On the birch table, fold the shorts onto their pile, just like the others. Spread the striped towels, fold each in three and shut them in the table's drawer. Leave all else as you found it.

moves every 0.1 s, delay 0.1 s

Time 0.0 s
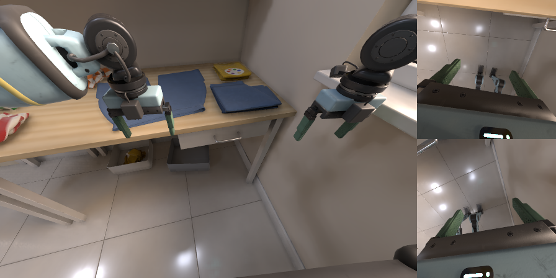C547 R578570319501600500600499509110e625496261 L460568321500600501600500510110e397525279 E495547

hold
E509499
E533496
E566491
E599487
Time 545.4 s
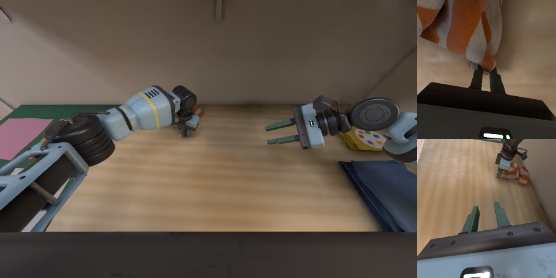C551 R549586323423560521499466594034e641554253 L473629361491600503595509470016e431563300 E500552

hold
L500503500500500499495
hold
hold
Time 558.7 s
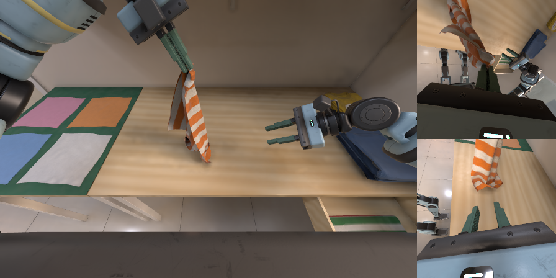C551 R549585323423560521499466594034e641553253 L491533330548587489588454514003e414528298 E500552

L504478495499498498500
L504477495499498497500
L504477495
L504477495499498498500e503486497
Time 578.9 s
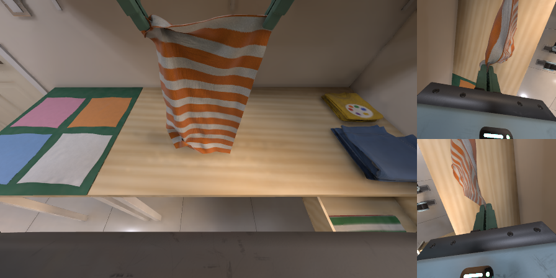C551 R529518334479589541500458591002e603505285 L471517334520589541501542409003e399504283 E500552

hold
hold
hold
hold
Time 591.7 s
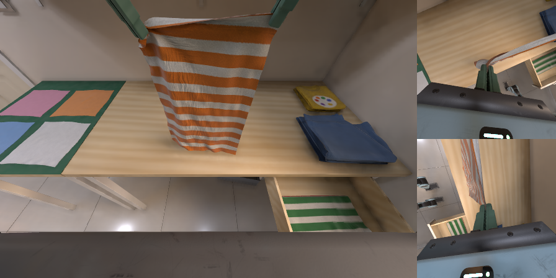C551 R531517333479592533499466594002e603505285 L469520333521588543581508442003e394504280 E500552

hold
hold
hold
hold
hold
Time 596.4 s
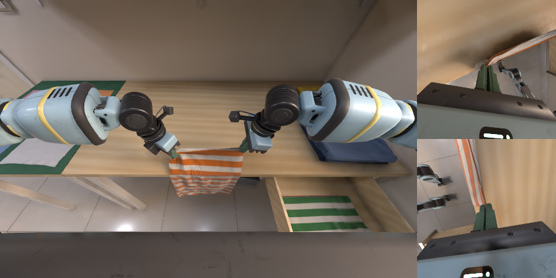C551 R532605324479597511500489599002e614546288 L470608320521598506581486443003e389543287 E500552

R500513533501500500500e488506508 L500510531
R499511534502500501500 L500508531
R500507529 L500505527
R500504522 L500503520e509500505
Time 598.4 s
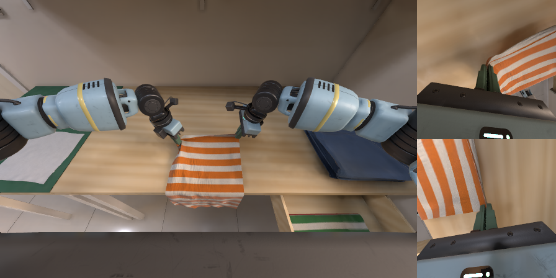C551 R532613344479597513499486599002e606550296 L470613339521598506581486443003e397546295 E500552

B553503500
B544503500
B533502500
B520501501
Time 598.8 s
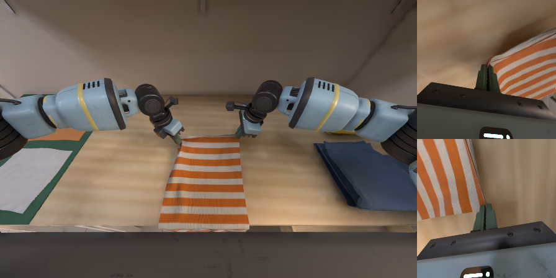C552 R532613344479597513499487599002e606550292 L470613338521598506581486443003e397546291 E500552

hold
hold
hold
hold
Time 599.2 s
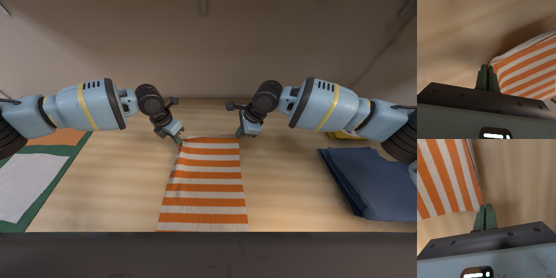C552 R532613344479597513499486599002e606550292 L470613339521598506581486443003e397546292 E500552

hold
hold
hold
hold
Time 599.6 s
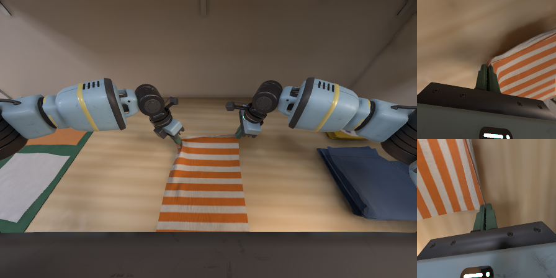C552 R532613344479597513499486599002e606550292 L470613339521598506581486443003e397546292 E500552

hold
hold
hold
hold
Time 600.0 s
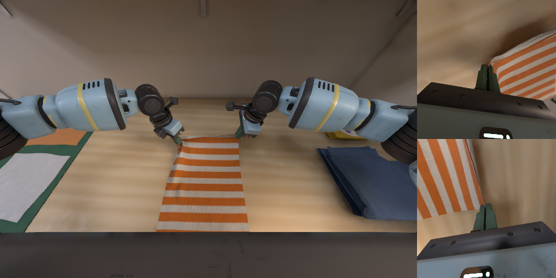C551 R532613344479597513499486599002e606550293 L470613339521598506581486443003e397546292 E500552

hold
R500502503 L500501503500499500500
R499503506 L499502505500498501500
R499505508499500499500 L499503507500497501500
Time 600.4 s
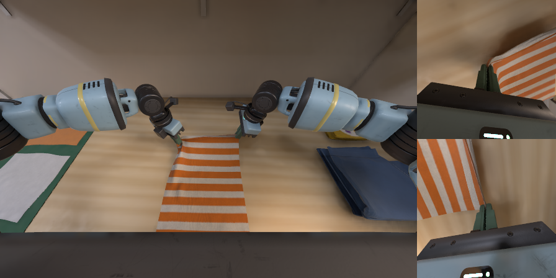C551 R532613345479597513499486599002e606550293 L470613339521598506581486444003e397546292 E500552

R499506510 L499504509499497502500
R498507510499500499500 L499506510499496502500
R498508510 L498506510500496502500
R499508510499501500500 L498506509500496501500
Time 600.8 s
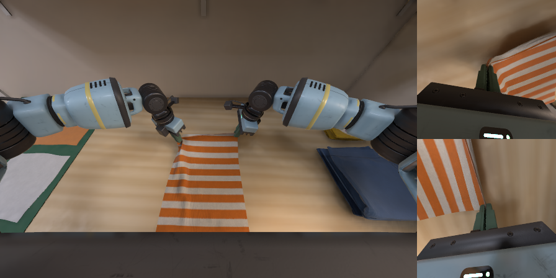C551 R532616349480597512499488599002e602551294 L470615343518598506584488448003e400547294 E500552

R500508509498501499500 L499506508500496501500
R499509508 L499507508500496502500
R499510508499500499500 L499508508500496502500
R499510508 L500508507500495502500
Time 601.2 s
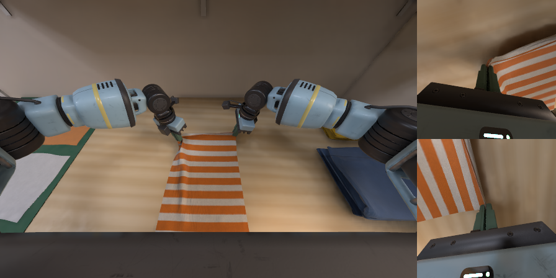C551 R531619353481598510500490599002e598553296 L469618346515599507588490453003e403548295 E500552

R500510507499500499500 L499509507499495502500
R500511507498500499500 L499510506499496502500
R499511506 L500510506500496502500
R499509505 L499508505500496501500
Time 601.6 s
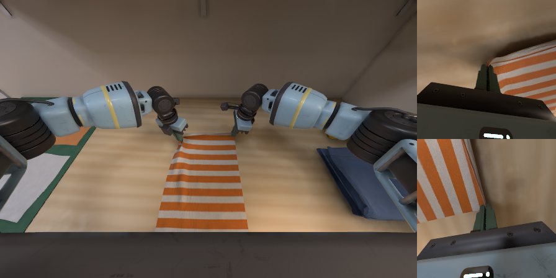C551 R531625356482598508500492600002e593557298 L469623350512599507591492459003e407551297 E500552

R500507503499500500500 L500506504500497501500
R500504502 L500503502500498501500
R500501501
hold
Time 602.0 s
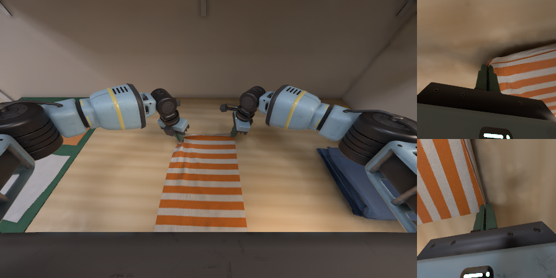C551 R531627358482598507500493600002e591558298 L469625351510599507593493463003e409551297 E500552

hold
hold
R500500502500500500510 L499501500500500500510
R500500503500500500517 L498501501500500500512
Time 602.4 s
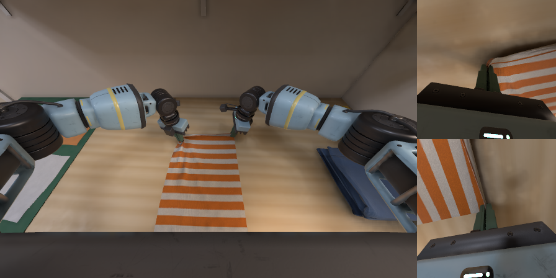C551 R531627358482598507500493600002e591558298 L469625351510599507593493463003e409551297 E500552

R500500505 L498502501
R500500507500500500512 L498502502500500500509
R500501507 L497502503
R500501506500500500511 L498501503500500500510
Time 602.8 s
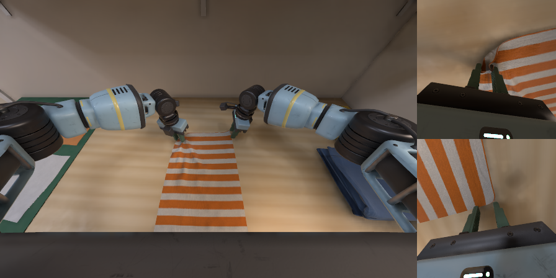C551 R531627360482598507500493600031e589558299 L468626352510599507593493463024e408552297 E500552

R500500506 L498501503
R500500506500500500504 L497501504
R500500506 L496501505500501500500
R500500506 L496501506500503501500
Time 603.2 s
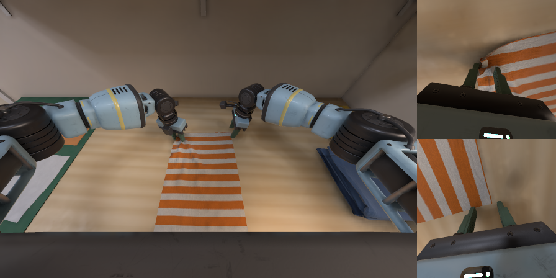C551 R531628363482598506499493600047e587558299 L466626354510599507593493463034e409552297 E500552

R500500505 L495500508500504501500
R499500505 L495500510499504501503e507497503
R500500506 L495500512499504502500
R500500506 L494500514500505502500
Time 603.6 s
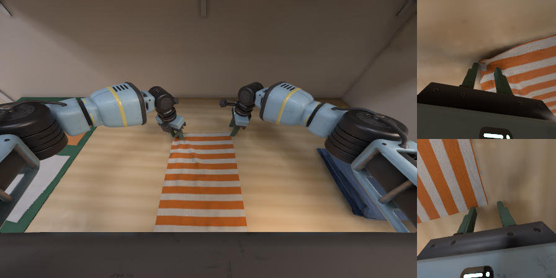C551 R531628365482598506499493600047e584558300 L464626357509599506590495457037e411552298 E500552

R500500505 L493501515500505502500
R499500504 L493501515500504502500
R500500505 L494501514500504502500
R500500504 L495500513500505501500
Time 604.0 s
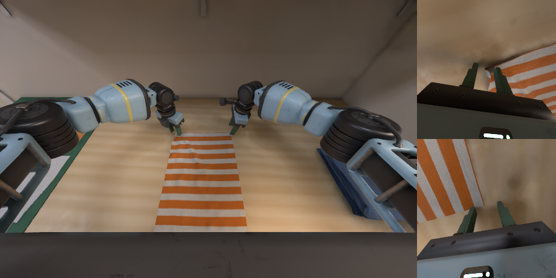C551 R531628367482598506499493600047e582559300 L461626364506600505587497451037e416553299 E500552

R500500503 L495500511500505501500
R500500503 L496500509500504502500
L497500507501505502500
R500498501e500495500 L497498504501506502500
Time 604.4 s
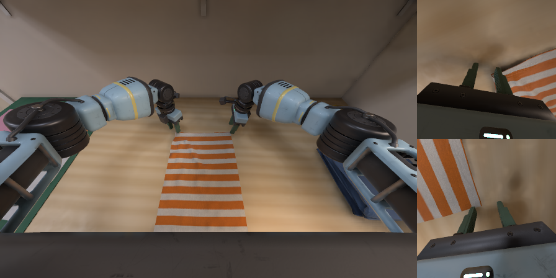C551 R531628369482598507500493600047e580559301 L459626368504600504583499445037e421554300 E500552

R500491500 L497491502503509501500
R500482500 L498482501506512501500
R500476500 L498475501507513501500
R500473500 L499472500507513501500e482481497
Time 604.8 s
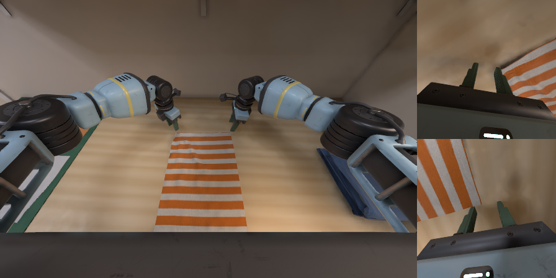C551 R531622369482598507500493600047e581556301 L458621369503599510574505433037e418551300 E500552

R500476500502500500500 L500476499507513500500e482483496
R501482499503500501504 L500482498506513500505
R500485499505500501500 L500485497506513500500
R500487497506500502500 L501486496507513500507
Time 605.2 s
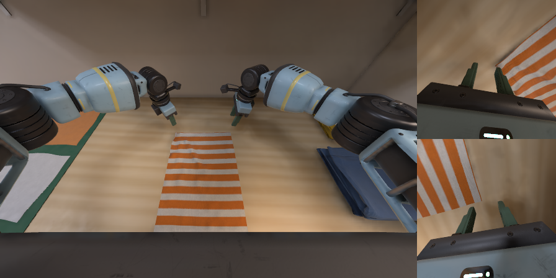C551 R531612369481598511500488599051e586550301 L458610368506598521557514419042e408544297 E500552

R500488494506499502500 L502488493507513499500
R500487493507499502505 L503488492507513499504
R500488491507500502500e521492493 L503488490506513500500
R500489488506500502500 L503489489506513500504
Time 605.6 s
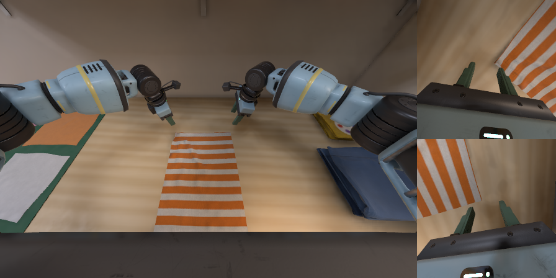C551 R530607366478596520499479598056e593549299 L459605366510595529542522412050e402542295 E500552

R501491486506499502500 L503490487506513499500
R501491485507499502505 L503491486507513499504
R500492484507500502500 L504492484507514500500e484495490
R500493482506500502500 L505493482506514500504e485495490
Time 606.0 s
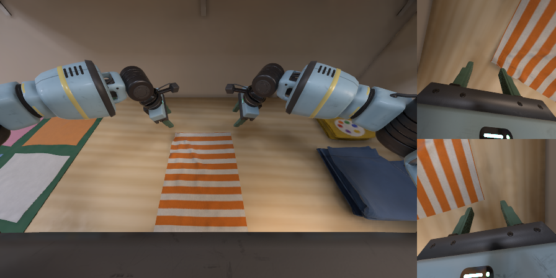C551 R531602360475592530499469595061e602546295 L460601359517592536524531408058e395540291 E500552

R501495480506499502500 L505495481506513499500e484498489
R501496480506499501504 L505497481506512499500
R500498483505500501500 L504497483505511500500
R500499487504500501500 L503498487504508500500
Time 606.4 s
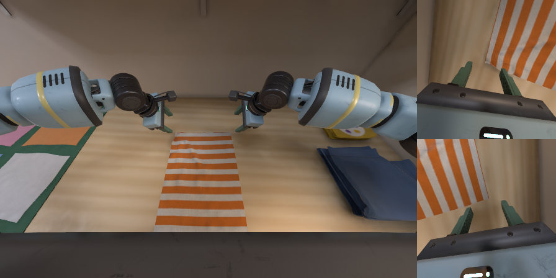C551 R531600352473588539500460592065e610546291 L463599351525588540505540409062e388539286 E500552

R501500493 L502500493502504500500
L501501498500501500503
hold
hold
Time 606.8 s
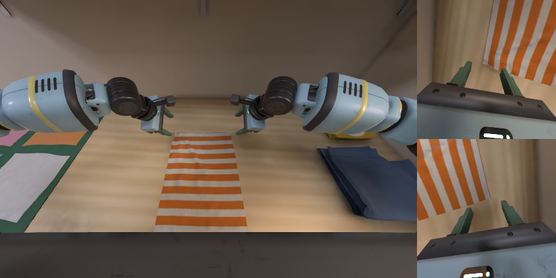C551 R531600349473587541500458591065e613546289 L464599348527587541500542409065e386539284 E500552

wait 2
B497500500
B490501500
B479502500
B468503500
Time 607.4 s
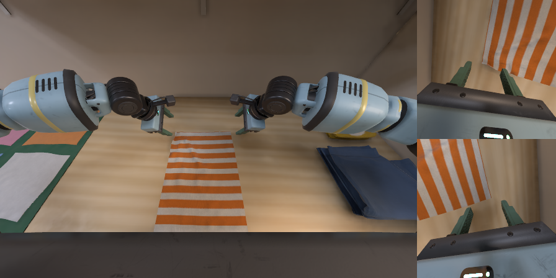C552 R531600349473587540500458591065e613546288 L463599348527587541500542409065e386539283 E500552

B458504500
B450505500
B444506500
B440506500
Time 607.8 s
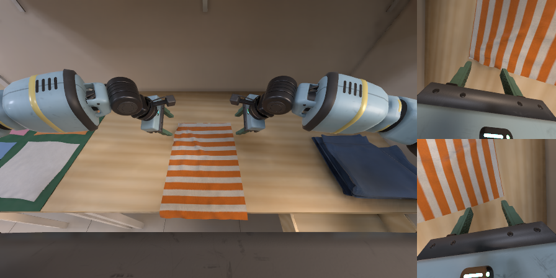C552 R531600349472587540500458591065e612546285 L464599348527587541500542409065e385539280 E500552

B436506500
R500500499 B436507500
B437507500
B440506500
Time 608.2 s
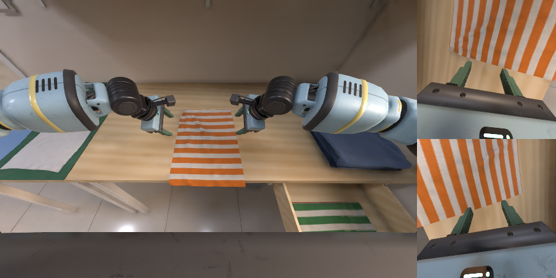C551 R531600349472587541500458591065e613546289 L463599349527587541500542409065e386539284 E500552

B444505500
B451505500
B459504500
B468503500
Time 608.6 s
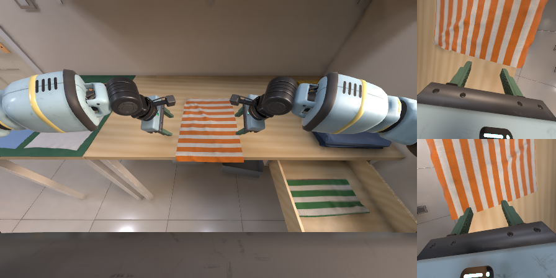C551 R531600349473587541500458591065e613546289 L463598349527587541500543409065e386539285 E500552

B479502500
B490501500
hold
hold
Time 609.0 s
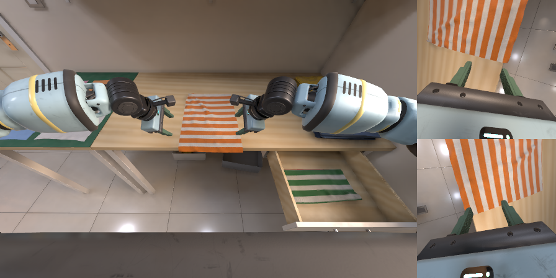C551 R531600349473587541500457591065e613546290 L464598349527587541500543410065e386539285 E500552

hold
hold
hold
hold
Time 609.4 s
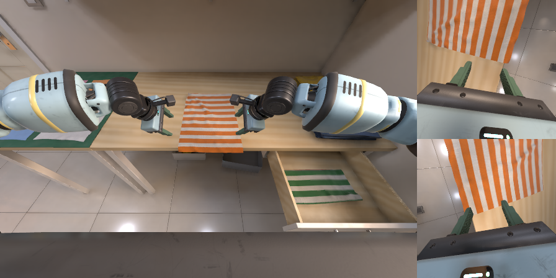C551 R531600349473587541500458591065e613546289 L464599349527587541500542409065e386539284 E500552

hold
R501502494503501499500 L503502494503499501500
R502504487506502498500 L506503486506498502500
R503507481508502497500 L509506480508498503500
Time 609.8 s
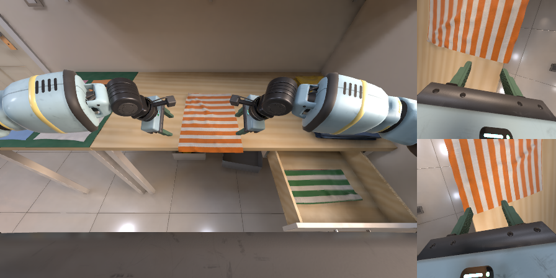C551 R531600347474586543500455589065e614547287 L465599346526586544501545411065e385540284 E500552

R502509478510503496500 L510508477510497504500
R502511479510504496500 L511511477511497504500
R503512481511503496500 L510511479511497504500
R503513483511503495500 L508513481511497504500
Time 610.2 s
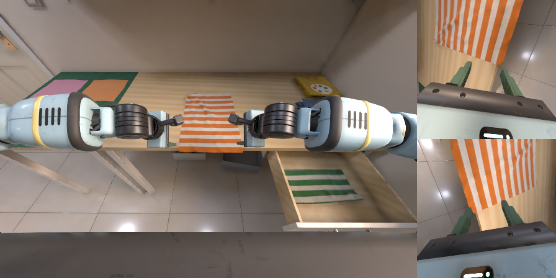C551 R532604338481580557501442582065e616552286 L469603337519580557501558419065e387544285 E500552

R502513485511503496500 L507513485511497504500
R501514489511503496500 L505514489511497504500
R502515493511503496503 L504514492511497504503e515516508
R501515496511503497500 L502515495511497504500
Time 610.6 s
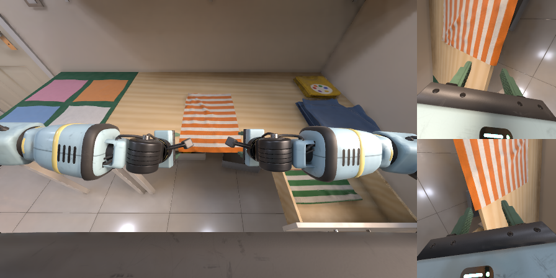C551 R533610332488571569501430572065e615557285 L472608331512571569501570428065e391551287 E500552

R501516499512503497500e492517501 L501515499512498503504
R501518501513502498500e492518500 L500517501513499501500
R500518503513500500503 L500518502513500500500
R500521502513500500500 L500521501514500500500
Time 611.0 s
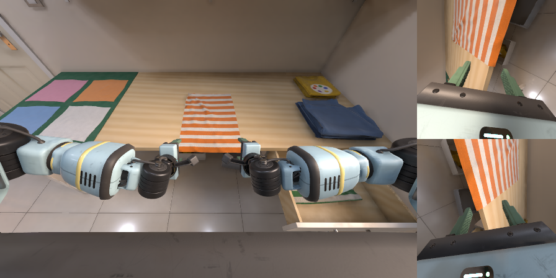C551 R534618331493556583500417556071e611567285 L472616330507556583500583444069e397562289 E500552

R500521502514500500500 L500521501514500500503
R500519501512500500500 L501519500511500500500
R499513501508500500500 L500513501508500500500
R500507500504500500500 L500507500505500500500e505505501
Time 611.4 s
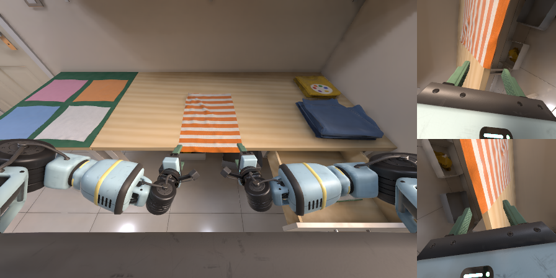C551 R533626332493540592500408540071e609576282 L472625330507540591500592460072e400571287 E500552

Le503500502
hold
hold
hold
